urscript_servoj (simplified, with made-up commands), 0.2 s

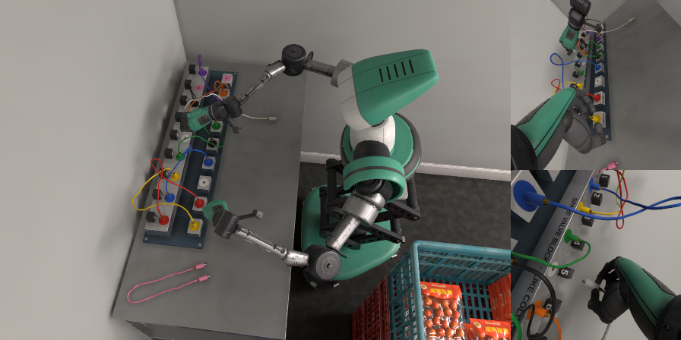R joints 102 27 -90 82 29 -53 -1, 744 -78 171, 73 -50 -46, 56 83 0, 1, tips 18 36 106, 18 58 108, 7 46 62, -10 43 56, -22 42 51. L joints 69 57 -26 85 93 -95 -49, 553 334 173, 11 4 -99, -38 92 -1, 11, tips 18 -28 106, 17 -66 108, 6 -44 74, -10 -40 66, -21 -39 60. Torso joints 192. Base. Camera 368 874 1412, 6 -51 -86, -100 -8 -2
right: servoj([1.7756, 0.4626, -1.5629, 1.4342, 0.4977, -0.9332, -0.0166])
right: rq_move(251)
right: set_thumb([0.018, 0.036, 0.106])
right: set_index([0.018, 0.058, 0.108])
right: set_middle([0.007, 0.046, 0.062])
right: set_ring([-0.010, 0.043, 0.056])
right: set_little([-0.022, 0.042, 0.051])
left: servoj([1.2117, 0.9892, -0.4515, 1.4835, 1.6263, -1.6550, -0.8572])
left: rq_move(225)
left: set_thumb([0.018, -0.028, 0.106])
left: set_index([0.017, -0.066, 0.108])
left: set_middle([0.006, -0.044, 0.074])
left: set_ring([-0.010, -0.040, 0.066])
left: set_little([-0.021, -0.039, 0.060])
set_torso([0.192])
set_base([0.000, 0.000, 0.0000])

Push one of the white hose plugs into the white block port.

right: servoj([1.7340, 0.4314, -1.5948, 1.3384, 0.4403, -0.8221, 0.0051])
right: rq_move(255)
right: set_thumb([0.021, 0.061, 0.088])
right: set_index([0.025, 0.032, 0.086])
right: set_middle([0.007, 0.045, 0.062])
left: servoj([1.2100, 0.9908, -0.4505, 1.4855, 1.6276, -1.6546, -0.8567])
left: rq_move(224)
left: set_index([0.017, -0.065, 0.108])
left: set_middle([0.006, -0.044, 0.075])
set_base([0.000, 0.000, -0.0001])
